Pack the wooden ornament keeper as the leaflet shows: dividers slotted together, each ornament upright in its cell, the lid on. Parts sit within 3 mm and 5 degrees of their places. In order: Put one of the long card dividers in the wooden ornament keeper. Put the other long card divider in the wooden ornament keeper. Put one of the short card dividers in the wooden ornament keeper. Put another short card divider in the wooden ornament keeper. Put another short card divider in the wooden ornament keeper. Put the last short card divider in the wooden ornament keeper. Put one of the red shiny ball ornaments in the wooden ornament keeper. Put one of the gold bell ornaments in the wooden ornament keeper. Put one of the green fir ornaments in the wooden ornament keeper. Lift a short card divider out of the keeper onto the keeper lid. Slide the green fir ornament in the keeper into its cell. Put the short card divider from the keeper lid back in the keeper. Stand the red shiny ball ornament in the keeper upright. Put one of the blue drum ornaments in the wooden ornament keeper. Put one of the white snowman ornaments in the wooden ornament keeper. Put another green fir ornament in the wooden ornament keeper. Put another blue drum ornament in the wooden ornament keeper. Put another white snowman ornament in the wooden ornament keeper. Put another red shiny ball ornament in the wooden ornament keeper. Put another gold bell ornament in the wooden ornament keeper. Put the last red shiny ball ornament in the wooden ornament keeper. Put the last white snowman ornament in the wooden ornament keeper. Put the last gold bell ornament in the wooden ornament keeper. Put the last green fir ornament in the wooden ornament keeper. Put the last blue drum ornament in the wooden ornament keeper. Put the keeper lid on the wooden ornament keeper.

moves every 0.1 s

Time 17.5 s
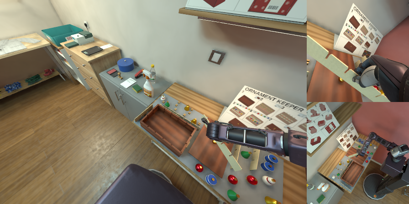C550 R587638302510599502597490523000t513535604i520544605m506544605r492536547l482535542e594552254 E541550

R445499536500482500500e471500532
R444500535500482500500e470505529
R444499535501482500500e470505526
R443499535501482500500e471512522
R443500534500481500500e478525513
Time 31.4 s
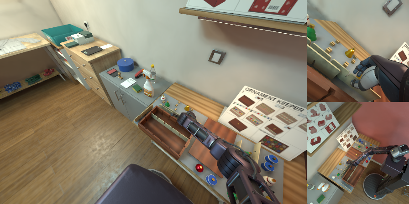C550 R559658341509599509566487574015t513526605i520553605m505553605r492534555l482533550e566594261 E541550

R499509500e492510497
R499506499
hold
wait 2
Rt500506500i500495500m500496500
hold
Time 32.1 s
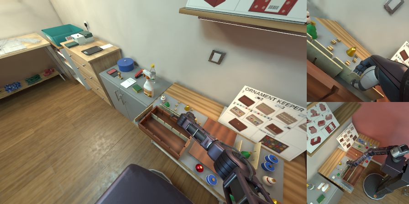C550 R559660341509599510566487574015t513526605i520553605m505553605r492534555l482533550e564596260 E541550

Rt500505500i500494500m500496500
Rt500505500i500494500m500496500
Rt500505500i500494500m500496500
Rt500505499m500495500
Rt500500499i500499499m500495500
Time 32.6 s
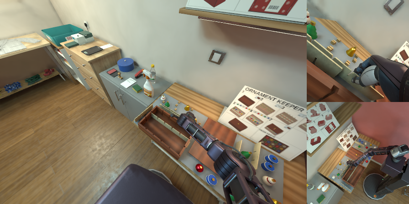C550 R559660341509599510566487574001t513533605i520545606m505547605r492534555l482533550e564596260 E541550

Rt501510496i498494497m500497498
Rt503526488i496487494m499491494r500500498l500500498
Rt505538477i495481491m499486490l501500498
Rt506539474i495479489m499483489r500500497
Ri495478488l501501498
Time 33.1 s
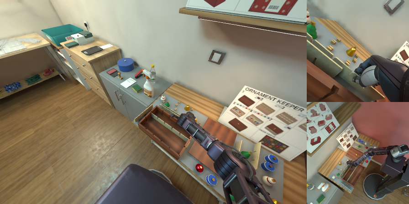C550 R559660341509599510566487574000t512535604i519544606m504545605r492534553l482533548e564596260 E541550

Rt507537475m499483488r500500498
R499495500r500500498l500500498
R499486500r500500498l500500498
R500473499
R500460498r500500498l500500498
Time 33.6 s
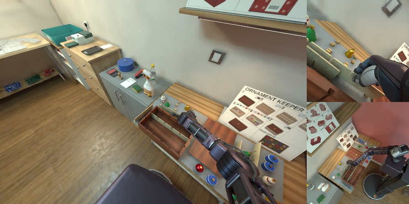C550 R559655340509599510566487574000t513535604i521544606m506545604r492534550l482534545e567595259 E541550

R502454492
R506455482e531484490
R513464468i493479489r500501499l500501499e542474484
R519477453e550462479
R523490442499499501500e550460471
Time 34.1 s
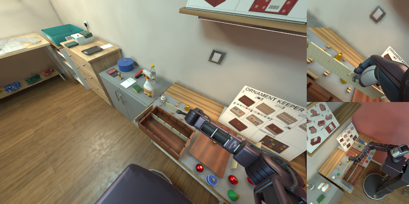C550 R564636329510599511566486574000t513535604i521543606m506545604r492534548l482534543e585584253 E541550

R524497437e545468462
R523499438498499502500i493479488r499501499l500501499e537470462
R521500443e530470465
R517501453498500501500e521477471
R512501467
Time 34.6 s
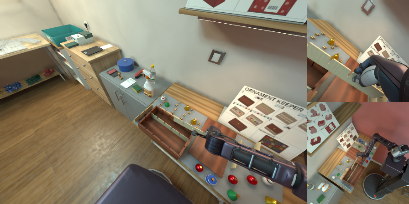C550 R574635301508599510565488575000t513535604i521543606m506545604r491535547l482535542e602569236 E541550

R506500481
R502500492
R500500498499500500500
hold
hold
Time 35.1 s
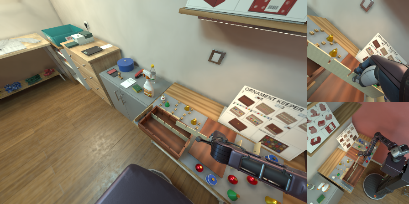C550 R576635296507599508565489575000t513535604i521543606m506545604r491535547l482535542e604568231 E541550

hold
hold
hold
R498500501
hold
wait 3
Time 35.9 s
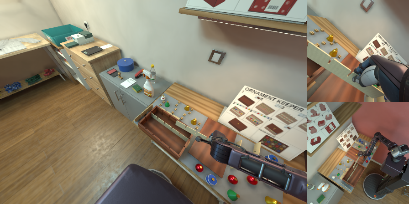C550 R576635296507599508565489575000t513535604i521543606m506545604r491535547l482535542e604568232 E541550

B499505501
B497516501
B494528500
B492538500
B490547501
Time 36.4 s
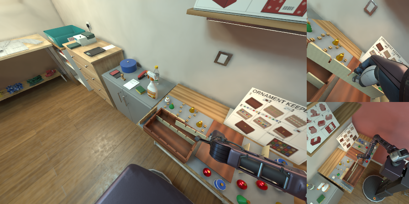C550 R575635296507599508565489575000t513535604i521543606m506545604r491535547l482535542e605568231 E541550

B488555501
B487560501
B486564501
B486564501
B487563501
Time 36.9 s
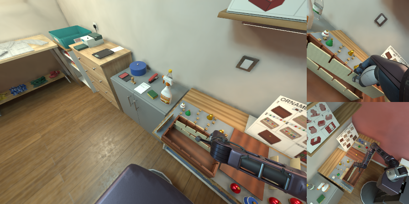C550 R576635296507599508565489575000t513535604i521543606m506545604r491535547l482535542e607568230 E541550

B488560501
B488555501
B489548501
B492537501
B494528501
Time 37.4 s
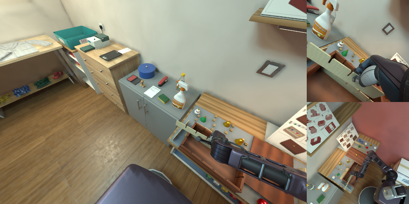C550 R577635295508599508565489575000t513535604i521543606m506545604r491535547l482535542e605568231 E541550

B497516500
hold
hold
Rt508538475m498482488r500501499
hold
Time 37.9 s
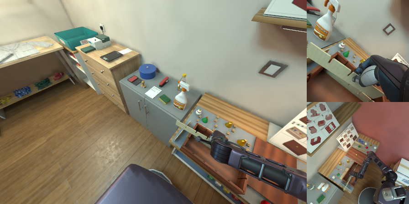C550 R576636296507599508565489575000t513535604i521543606m506545604r491535547l482535542e603568232 E541550

hold
hold
E490500
E466500
E433499
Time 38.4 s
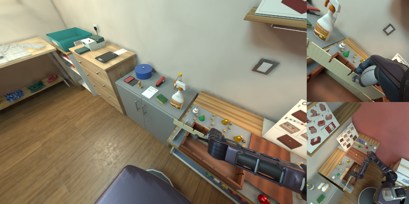C550 R571635301507599509560489580000t513535604i521543606m505545604r491536547l482535542e603568239 E536550

E400499
E375499
E361499
E361499
E373499
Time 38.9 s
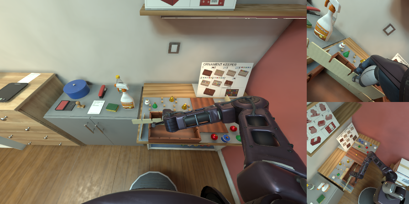C550 R517636329500599511503489599000t513535604i521543606m505545604r491536547l482535542e579568297 E502550

E398499
E432500
hold
hold
hold
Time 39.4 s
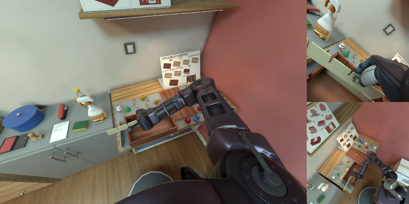C550 R479636328496599510467489594000t513535604i521543606m505545604r491536547l482535542e548568321 E480550

hold
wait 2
R501500499
R509500500
R519499501
R535499502
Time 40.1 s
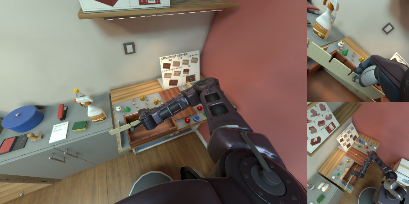C550 R484635329496599510467489594000t513535604i521543606m505545604r491536547l482535542e552568320 E480550

R548499504e549490487
R553500504500499500500e551486483
R548500503
R533505501
R518509501
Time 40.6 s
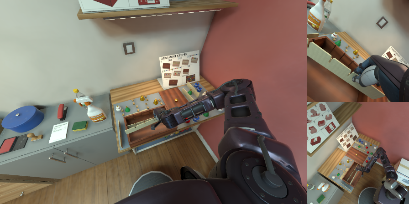C550 R506637331496599510466489593000t513535604i521543606m505545604r491536547l482535542e574563313 E480550

R506507500
R501503500
hold
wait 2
Rt507537476i493478488l502497503
hold
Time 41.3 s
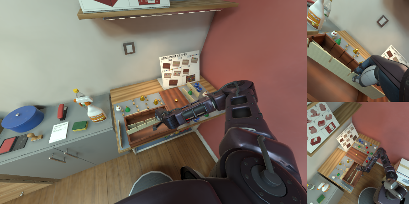C550 R507638331496599510466489593000t513535604i521543606m505545604r491536547l482535542e576564312 E480550

hold
hold
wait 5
R500503499500502501500
R500506498500504503500
R500507498501504503500
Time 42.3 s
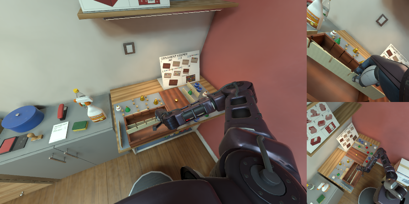C550 R507639331496599510467489594000t513535604i520544606m505545604r491536547l483532545e576565311 E480550

R500506498501503503500
R500504498501502502500
hold
hold
hold
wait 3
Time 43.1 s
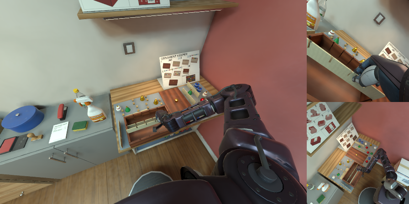C550 R507641331492599512472487595000t513535604i520544606m505545604r491536547l483532545e576567311 E480550

R499502500
R500505500500500501500
R500507500
R500508500
R499507499
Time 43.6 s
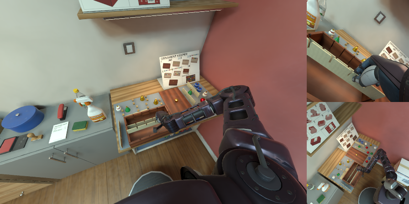C550 R508644331491599511472487595000t513535604i520544606m505545604r491536547l483532545e576569310 E480550

R499506499
R499504499
hold
hold
hold
R499506499
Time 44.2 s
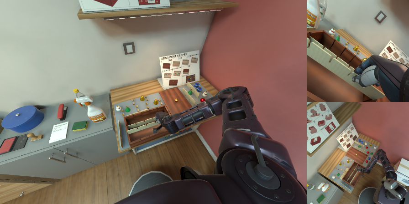C550 R507646331491599512472486595000t513535604i520544606m505545604r491536547l483532545e575570310 E480550

R499514499
R499520499e492510501
R499522499
R499519499
R499516499
